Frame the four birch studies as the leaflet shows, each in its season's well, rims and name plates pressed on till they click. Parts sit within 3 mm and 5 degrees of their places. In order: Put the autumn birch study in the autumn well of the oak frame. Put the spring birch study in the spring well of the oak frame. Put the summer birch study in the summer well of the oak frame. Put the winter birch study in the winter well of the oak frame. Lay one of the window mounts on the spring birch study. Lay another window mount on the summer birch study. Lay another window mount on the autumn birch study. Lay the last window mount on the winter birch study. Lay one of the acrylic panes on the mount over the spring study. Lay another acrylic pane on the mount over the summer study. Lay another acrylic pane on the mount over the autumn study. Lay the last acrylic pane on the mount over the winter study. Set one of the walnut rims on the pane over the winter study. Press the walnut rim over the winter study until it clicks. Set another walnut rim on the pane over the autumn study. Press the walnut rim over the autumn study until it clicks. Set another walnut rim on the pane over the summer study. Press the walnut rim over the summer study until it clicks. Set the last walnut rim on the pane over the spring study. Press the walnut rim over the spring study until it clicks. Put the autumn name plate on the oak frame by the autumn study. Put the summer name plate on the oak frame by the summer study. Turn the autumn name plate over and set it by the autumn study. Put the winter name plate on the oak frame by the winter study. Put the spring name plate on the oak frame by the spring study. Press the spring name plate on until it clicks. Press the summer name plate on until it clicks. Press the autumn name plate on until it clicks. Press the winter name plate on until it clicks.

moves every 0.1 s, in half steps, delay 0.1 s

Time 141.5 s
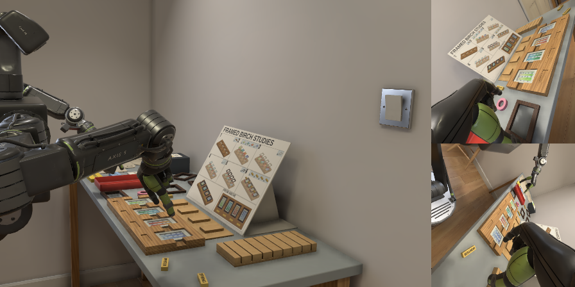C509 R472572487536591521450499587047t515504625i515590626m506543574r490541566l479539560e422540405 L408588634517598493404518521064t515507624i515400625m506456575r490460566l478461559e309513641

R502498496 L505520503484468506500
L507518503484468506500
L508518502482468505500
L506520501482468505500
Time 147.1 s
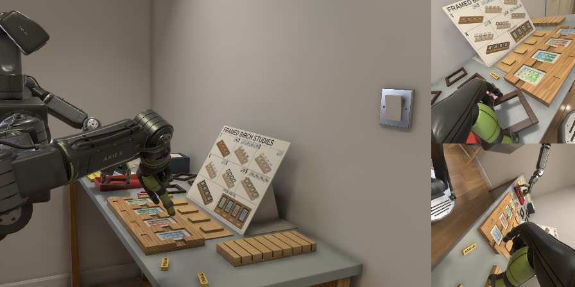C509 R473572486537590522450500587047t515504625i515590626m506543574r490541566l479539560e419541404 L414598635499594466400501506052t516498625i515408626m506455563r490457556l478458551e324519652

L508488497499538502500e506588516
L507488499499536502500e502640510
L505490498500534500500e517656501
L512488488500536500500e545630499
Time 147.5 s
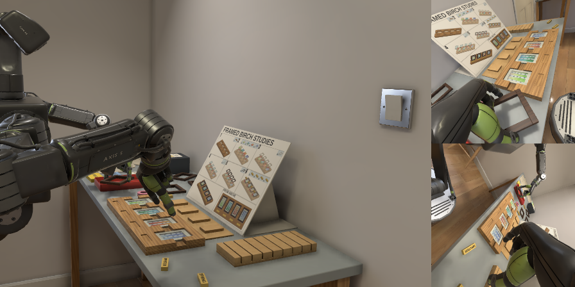C509 R473572486537590522450500587047t515504625i515590626m506543574r490541566l479539560e419541404 L415596635490594467406501534051t516498625i515408626m506455563r490457556l478458551e325540655

L520490476501538503500
L535492454502536501500
L546496433500532500500
L553500419500526500500
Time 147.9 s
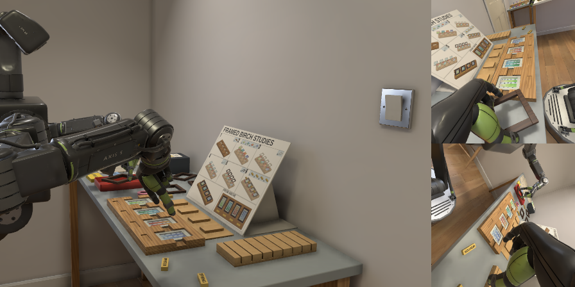C509 R473572486537590522450500587047t515504625i515590626m506543574r490541566l479539560e419541404 L420594630482594472419502558051t516498625i515408626m506455563r490457556l478458551e338563654

L557504412500518500500
L558506408500514500500
L559506406500512500500
L556504407500512500500
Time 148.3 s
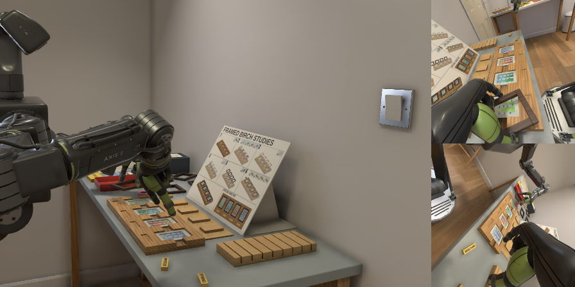C509 R473572486537590522450500587047t515504625i515590626m506543574r490541566l479539560e419541404 L432595611477594476429501571051t516498625i515408626m506455563r490457556l478458551e358575651

L556506409500512500500
L557506412500512500500
L557506410498512499500
L557506410499510497500
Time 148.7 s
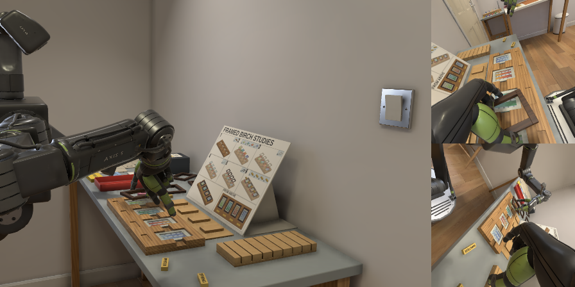C509 R473572486537590522450500587047t515504625i515590626m506543574r490541566l479539560e419541404 L444596591474594479437500577051t516498625i515408626m506455563r490457556l478458551e378580644

L556506409501512498500
L556504409500512500500
L557504412498512499500
L557504412499512497500
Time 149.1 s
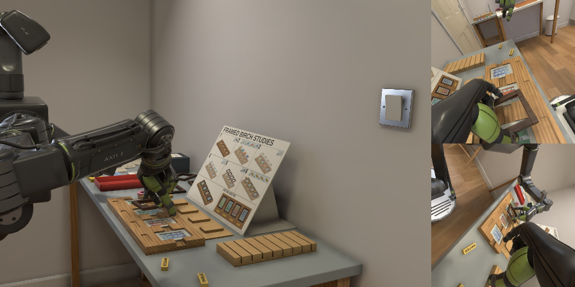C509 R473572486537590522450500587047t515504625i515590626m506543574r490541566l479539560e419541404 L457598570472594481444500583051t516498625i515408626m506455563r490457556l478458551e397582632

L554504413501512498500
L554504413501512498500
L551506418499510497500
L542508425499508497500
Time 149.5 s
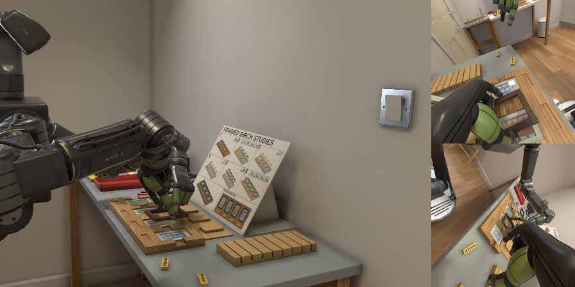C509 R473572486537590522450500587047t515504625i515590626m506543574r490541566l479539560e420541404 L469599551470594484452500588051t516498625i515408626m506455563r490457556l478458551e413579616

L530510437501508498500e537476449
L515514454e523478475
L500518471e509488495
L493512486e501496503
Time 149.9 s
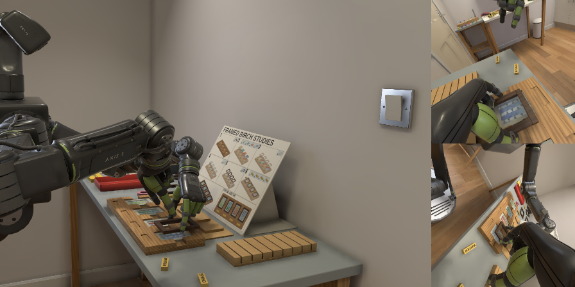C509 R473572486537590522450500587047t515504625i515590626m506543574r490541566l479539560e420541404 L477602536470594487458499591051t516498625i515408626m506455563r490457556l478458551e421574604

hold
hold
hold
hold
hold
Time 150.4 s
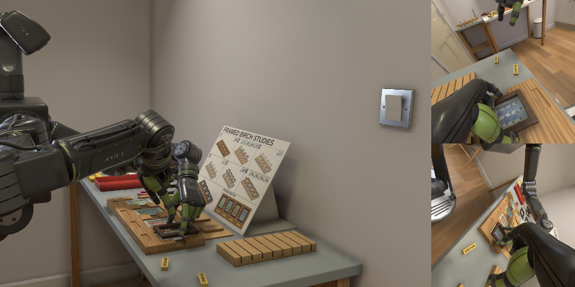C509 R473572486537590522450500587047t515504625i515590626m506543574r490541566l479539560e420541404 L476604534470594486457500590051t516498625i515408626m506455563r490457556l478458551e421573605

L495496502
hold
hold
hold
L495498497501502498500
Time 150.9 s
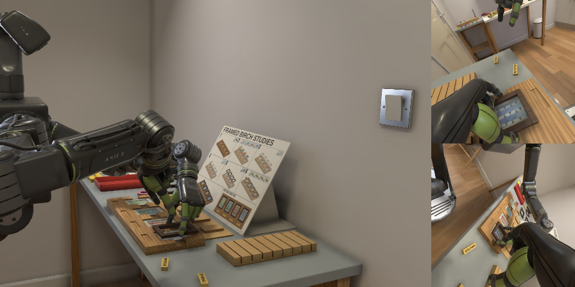C509 R473572486537590522450500587047t515504625i515590626m506543574r490541566l479539560e420541404 L476603534470594486457500590051t516498625i515408626m506455563r490457556l478458551e421574605

L492498494502502496500
L490500493
L494502495501500498500
L497502496
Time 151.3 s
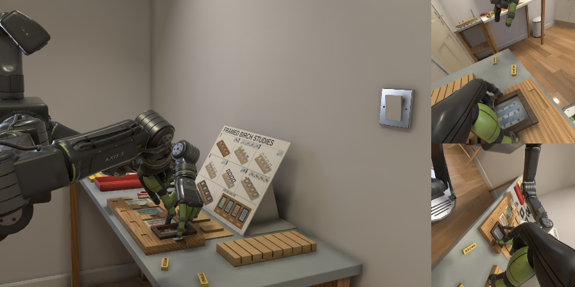C509 R473572486537590522450500587047t515504625i515590626m506543574r490541566l479539560e420541404 L474604533472595487458500591051t516498625i515408626m506455563r490457556l478458551e420574605

L497500496
hold
Lt501492500i500509500
L497498501t500497500i500503500
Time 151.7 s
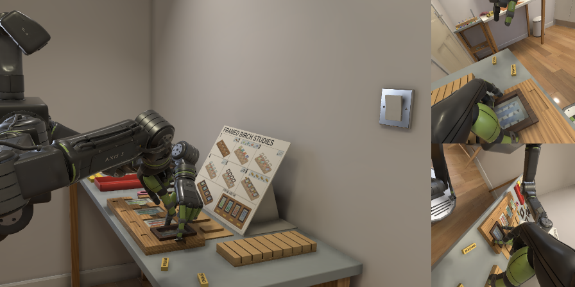C509 R473572486537590522450500587047t515504625i515590626m506543574r490541566l479539560e420541404 L474604532472595487458500591051t516498625i515408626m506455563r490457556l478458551e420574605

Lt500501500i500499500
Lt500503500i500496500
Lt500503500
hold
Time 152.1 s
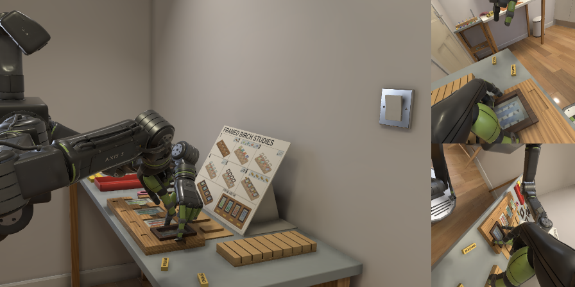C509 R473572486537590522450500587047t515504625i515590626m506543574r490541566l479539560e420541404 L474604532472595487458500591056t515501624i515405625m506455563r490457556l478458551e420574605

Lt500502500m500501505r500502503l500500502
Lt500502500i500499500m500501506r500502506l501502505
Lm500500507r500502506l501503505
Li500499500m500500506r500500503l501502505
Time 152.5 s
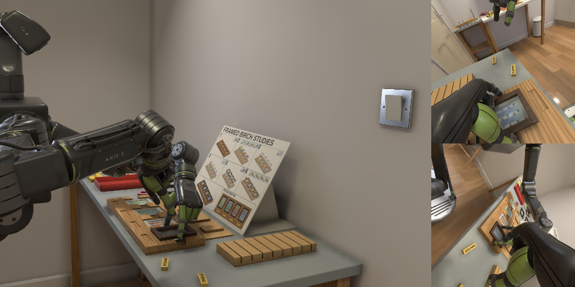C509 R473572486537590522450500587047t515504625i515590626m506543574r490541566l479539560e420541404 L474604532472595487458500591059t515503624i515403625m506456568r490459560l478459554e420574605

Lm500500505r500500502l500500502
Lr500500502l500500502
Lm500500502l500500502
L497496501r500500502
L497482501r500500502
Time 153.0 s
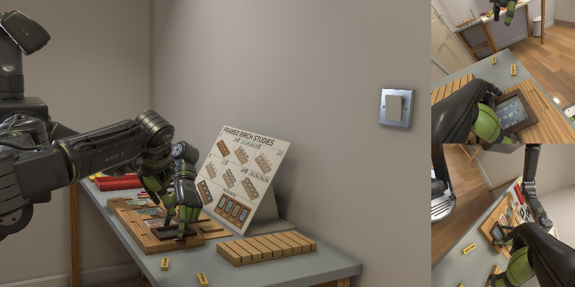C509 R473572486537590522450500587047t515504625i515590626m506543574r490541566l479539560e420541404 L474604532472595487458500591059t515504624i515402625m506456574r490460564l478461558e420574605

L498468504499500497500
L496472503504500486500
L494484499511500476500
L495492497508500482500
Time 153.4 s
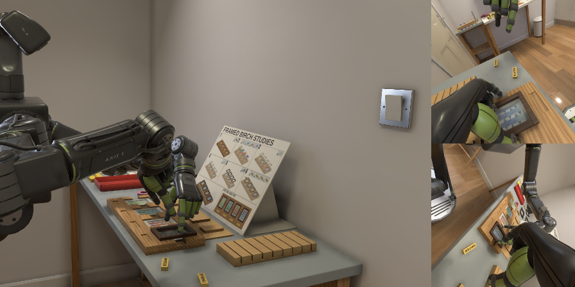C509 R473572486537590522450500587047t515504625i515590626m506543574r490541566l479539560e420541404 L475600533476596489458500591059t515504624i515402625m506456574r490460566l478461559e421573607

hold
hold
Lt499494500i500506500
Lt499488500i500512500
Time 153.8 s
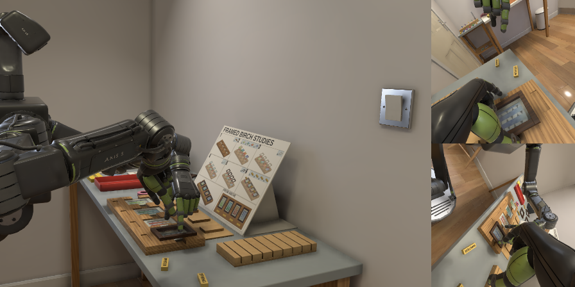C509 R473572486537590522450500587047t515504625i515590626m506543574r490541566l479539560e420541404 L474599533484598492458500591059t515504624i515402625m506456574r490460566l478460559e420573608

Lt500488500i500512500
Lt500495500i500505500
Lt502477498i502522498m500500498r500500498l501500498
Lt500495500i500506500m500500499r500500501l501500500
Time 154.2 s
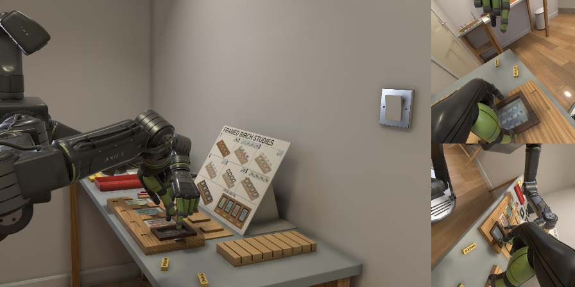C509 R473572486537590522450500587047t515504625i515590626m506543574r490541566l479539560e420541404 L474599533484598492458500591041t515492625i515415625m506456574r490460566l478461559e420573608

Lt501474495i502525495m500500498r500500499l500500499
Lt499509500i499490500m500500501r500500501l500500501
Li499489501
Lr500500501
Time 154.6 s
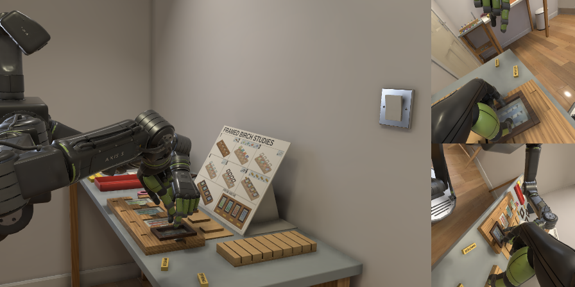C509 R473572486537590522450500587047t515504625i515590626m506543574r490541566l479539560e420541404 L474599533484598492458500591021t515478623i516427625m506456573r490460565l479461559e420573608

Lm500500501
hold
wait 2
L497500501
L497506501
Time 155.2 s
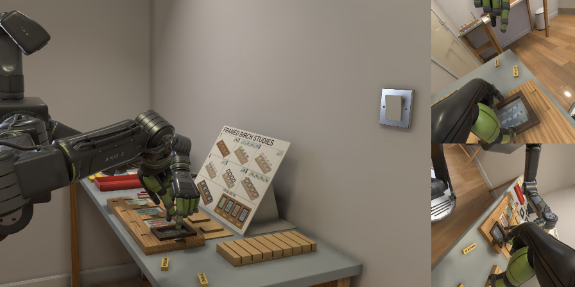C509 R473572486537590522450500587047t515504625i515590626m506543574r490541566l479539560e420541404 L474599533484598492458500591037t515489624i515418626m506456574r490460566l479461559e420573608

L497516501
L497520501
L499520502
L498520504
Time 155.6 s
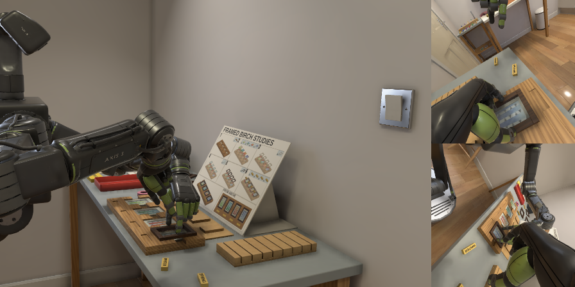C509 R473572486537590522450500587047t515504625i515590626m506543574r490541566l479539560e420541404 L474602532484598492458501591038t515490624i515418626m506456574r490460566l479461559e419574608

L496524503i500499500
L496524503t500498501
hold
Li500498500
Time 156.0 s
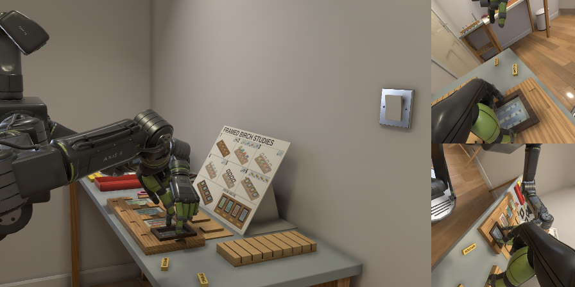C509 R473572486538590522450500587047t515504625i515590626m506543574r490541566l479539560e420541404 L474603532485598490458503591038t515490624i515418625m506456574r490460566l479461559e419575608

hold
L496522503t500499500i500495500
L496510503t500499500
L497496507t500505500i500490500
L493484523502492501500t500519500i501477499
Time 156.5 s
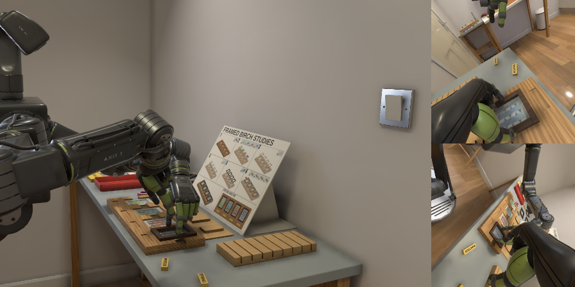C509 R473572486537590522450500587047t515504625i515590626m506543574r490541566l479539560e420541404 L474603533485598491458501591038t515490625i515417625m506456574r490460566l479461559e419574608

L489474543503484499500t500522498i501479498
L480478568503476499500t500512499i500492499
L475488583503472499500t500502500i499503501
L474494594503468499500t500498501i499503501
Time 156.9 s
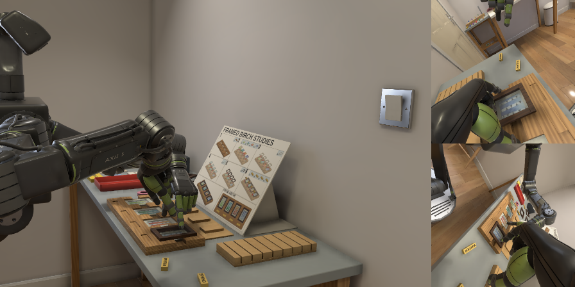C509 R473572486537590522450500587047t515504625i515590626m506543574r490541566l479539560e420541404 L472599541486599492448500586068t515509624i516396624m506456574r490460566l479461559e415574616

L474496598504466500500
L474496598504464500500e439494569
L473496600504464500500t500499500
L473496600503466499500
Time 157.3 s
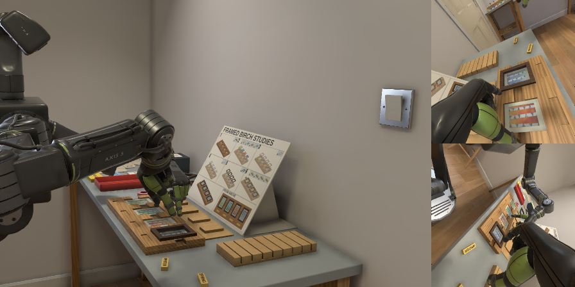C509 R473572486537590522450500587047t515504625i515590626m506543574r490541566l479539560e420541404 L468599562489599491428498569065t515507624i515399625m506456574r490460566l479461559e402575632

L473496600503466499500
L474496598505464498500
L474496598505464498500
L474496598504466500500
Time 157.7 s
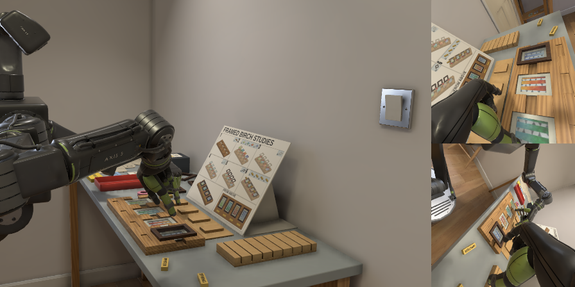C509 R473572486537590522450500587047t515504625i515590626m506543574r490541566l479539560e419541404 L463598584492599491412498547064t515507624i515399625m506456574r490460566l479461559e387574644

L474496598504466500500
L473496600504464500500
L473496600505464498500
L474498598505466498500
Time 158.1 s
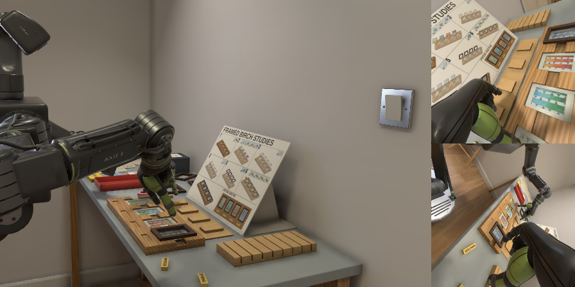C509 R473572486537590522450500587047t515504625i515590626m506543574r490541566l479539560e419541404 L457598606495600492402497522064t515507624i515399625m506456574r490460566l479461559e372570651

L474496598503466499500
L476496599503464499500
L478496600505464498500
L482500595505466498500
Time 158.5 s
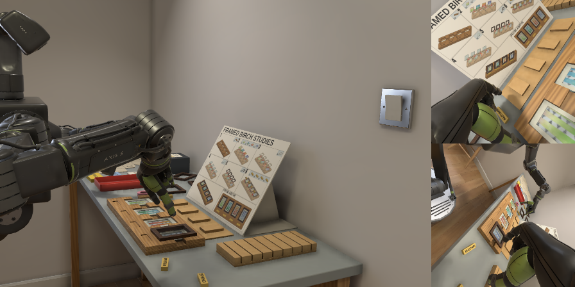C509 R473572486537590522450500587047t515504625i515590626m506543574r490541566l479539560e419541404 L453597628498600494400498495064t515507624i515399625m506456574r490460566l479461559e359566655

L492502593504466500500
L513508586504466500500
L533512577505468498500
L540518561503478499500e537510495
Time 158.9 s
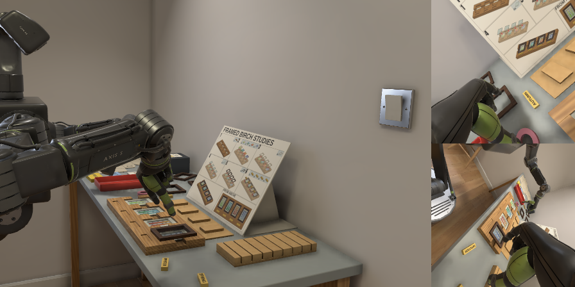C509 R473572486537590522450500587047t515504625i515590626m506543574r490541566l479539560e419541404 L452598648500600497405499469064t515507624i515399625m506456574r490460566l479461559e354564656

L540520547503488499500
L533516533503494499500
L520514523
L510506511
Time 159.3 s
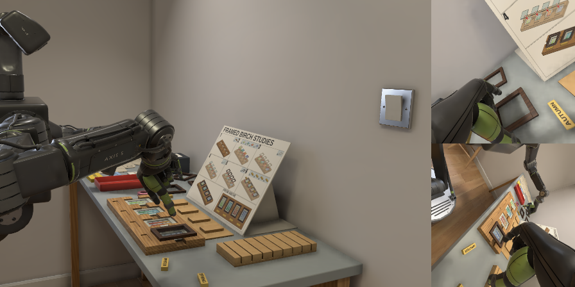C509 R473572486537590522450500587047t515504625i515590626m506543574r490541566l479539560e419541404 L460602659501600499409500458064t515507624i515399625m506456574r490460566l479461559e362566655

L503502504
hold
hold
L498498499
hold
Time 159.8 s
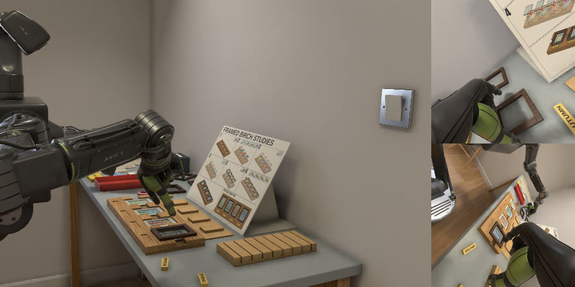C509 R473572486537590522450500587047t515504625i515590626m506543574r490541566l479539560e419541404 L462603661501600499409501458064t515507624i515399625m506456574r490460566l479461559e363567654

hold
L499498497
hold
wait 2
L502508501
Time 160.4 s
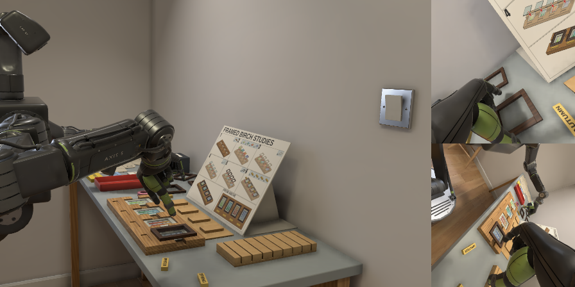C509 R473572486537590522450500587047t515504625i515590626m506543574r490541566l479539560e419541404 L462603661501600499409501458064t515507624i515399625m506456574r490460566l479461559e363567654

L503516499
L503522499
L502524501498500499500
L500522500
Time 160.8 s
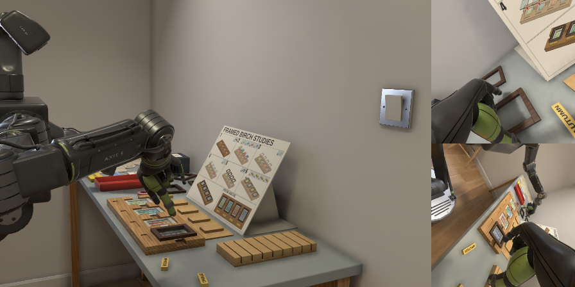C509 R473572486537590522450500587047t515504625i515590626m506543574r490541566l479539560e419541404 L463607660501600499409500458064t515507624i515399625m506456574r490460566l479461559e364568654

L498518499
L500510500
hold
hold
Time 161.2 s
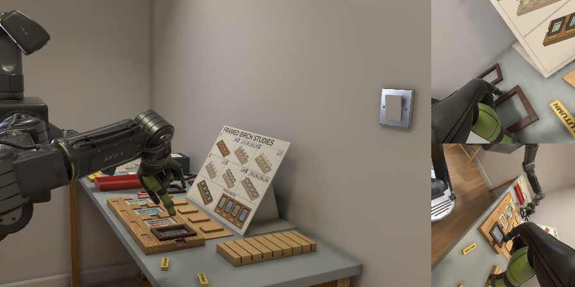C509 R473572486537590522450500587047t515504625i515590626m506543574r490541566l479539560e419541404 L463611660501600498409500458064t515507624i515399625m506456574r490460566l479461559e363570653

L498498499t500494500i500504500
Lt500490500i500510500
Lt500495500i500507500
Lt500496501i500504501m500500499r500500499l500500499
Lt500491501i500507501m500500497r500500497l500500497
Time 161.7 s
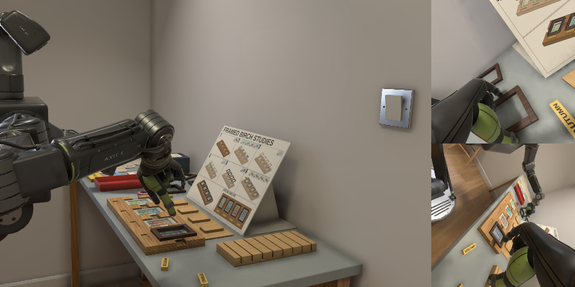C509 R473572486537590522450500587047t515504625i515590626m506543574r490541566l479539560e419541404 L463611660501600498409500458053t515500625i515407625m506456574r490460566l479461559e363570653

Lt501488501i501510501
Lm500500497r500500497l501499497
Lt500490500m500500497r500500497l501499498
Lm500500497l501499498
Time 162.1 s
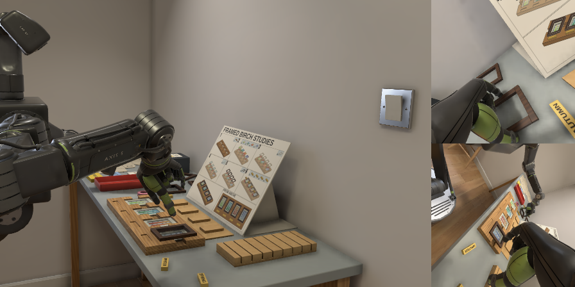C509 R473572486537590522450500587047t515504625i515590626m506543574r490541566l479539560e419541404 L463611660501600498409500458051t515498625i515408626m506456571r490460562l479460556e363570653

Lm500500497r500500497l500500498
Lm500500497l500500498
L500496500m500500497r500499497l500500498
L500484500
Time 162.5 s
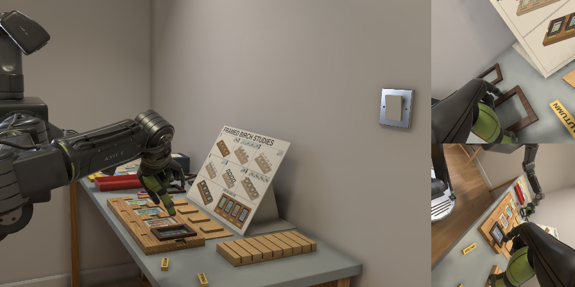C509 R473572486537590522450500587047t515504625i515590626m506543574r490541566l479539560e419541404 L463611660501600498409500458051t515498625i515408626m506456567r490460559l479459553e363570653

L496468498500502500500m500500497r500499498l500499498
L487458490502508501500
L476458476502516501500
L466464460501526498500t501490501m500499499r500499499
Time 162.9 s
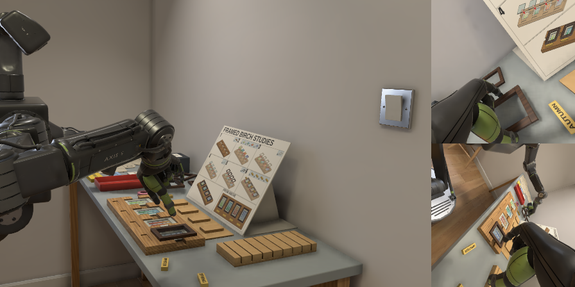C509 R473572486537590522450500587047t515504625i515590626m506543574r490541566l479539560e419541404 L461604659501600499408500462051t515498625i515408626m506456564r490459557l478459551e363568654

L461472447501532498500
L464478439502536501500
L471480434502538501500r499498499
L483486428500538500500
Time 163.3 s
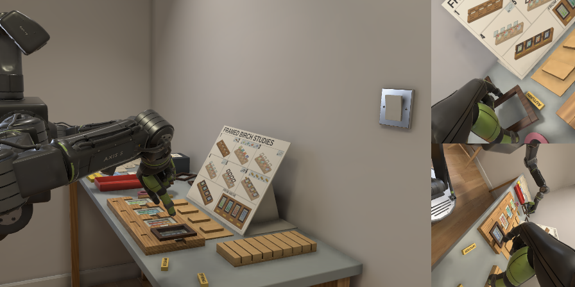C509 R473572486537590522450500587047t515504625i515590626m506543574r490541566l479539560e419541404 L453598647501600501401501486051t515498625i515408626m506455563r490458556l478458551e355564656

L493492424500536500500
L505496418500536500500
L513498416500538500500
L515500415499538502500e543512493
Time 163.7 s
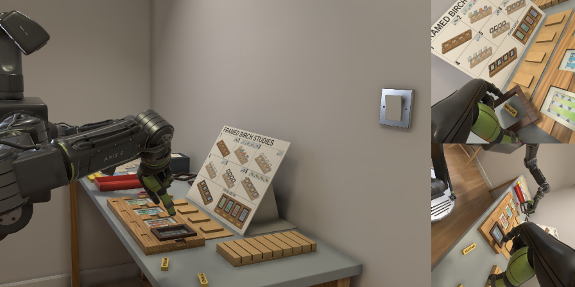C509 R473572486537590522450500587047t515504625i515590626m506543574r490541566l479539560e419541404 L452597630502600501401502514051t515498625i515408626m506455563r490457556l478458551e356564656

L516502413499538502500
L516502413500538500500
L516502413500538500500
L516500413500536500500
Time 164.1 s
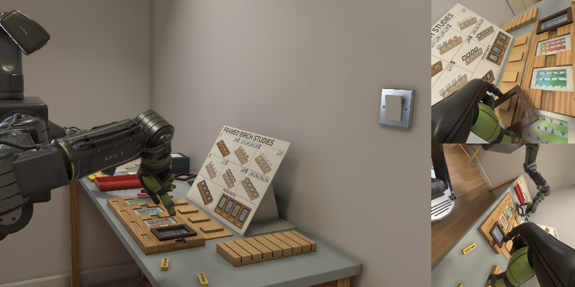C509 R473572486537590522450500587047t515504625i515590626m506543574r490541566l479539560e419541404 L456597610501600501409501542051t515498625i515408626m506455563r490457556l478458551e366568654

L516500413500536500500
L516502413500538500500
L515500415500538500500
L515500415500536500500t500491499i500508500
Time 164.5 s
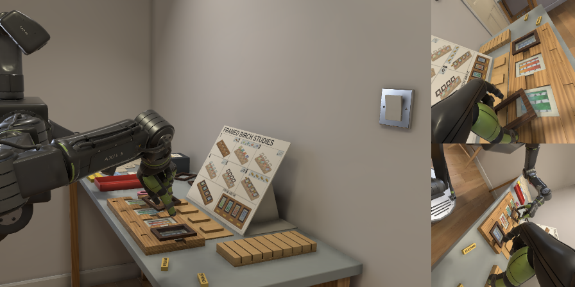C509 R473572486537590522450500587047t515504625i515590626m506543574r490541566l479539560e419541404 L459598591501600501425500566042t516492626i516414627m506455563r490457556l478458551e379571648

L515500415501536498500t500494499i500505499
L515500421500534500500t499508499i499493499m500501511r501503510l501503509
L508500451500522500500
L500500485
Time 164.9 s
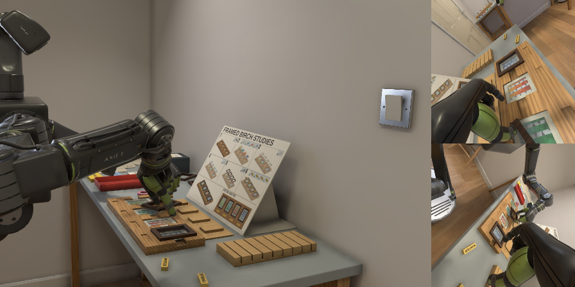C509 R473572486537590522450500587047t515504625i515590626m506543574r490541566l479539560e419541404 L463598573501600501445500583039t515490625i515415626m506457569r490459561l479461556e394573640

Lm500500503l500500502
L496498503500500500500t500504500i500497500
L497496505500498500500t500511500i500490500
L497494512500492500500
